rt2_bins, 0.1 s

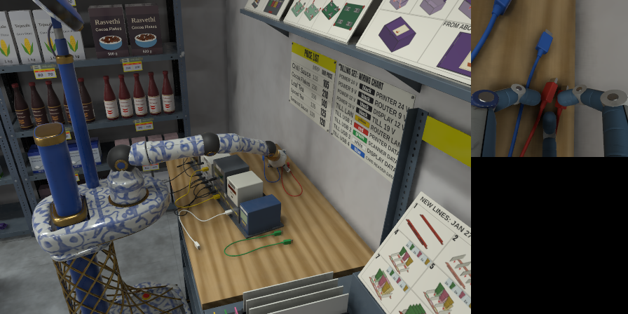R 845 86 864, 60 42 -68, 77 -52 36, 26, tips 0 -21 133, 18 10 132, -18 10 133. Base. Camera -81 -1333 1790, 37 80 -46, 90 -43 -2

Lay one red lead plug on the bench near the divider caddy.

0 130 131 128 128 129 132 209 128 129 128 128 128 128 128 128 128 128 128 128
